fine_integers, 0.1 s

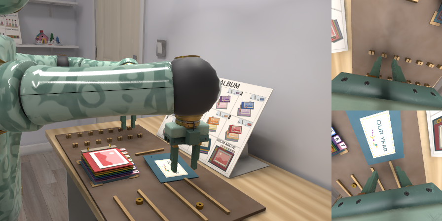R 544 -184 64, 0 1 -100, 99 -16 0, 50. L 554 194 67, 1 0 -100, -100 3 -1, 28. Camera 111 -741 401, 53 81 -25, 84 -54 5
54446,-18445,6434,-23918,-20281,-71,4989,55446,19383,6683,-21834,22510,-76,2784

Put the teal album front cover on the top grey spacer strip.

54426,-18441,6007,-23924,-20283,-75,4989,55449,19381,6678,-21833,22512,-75,2784
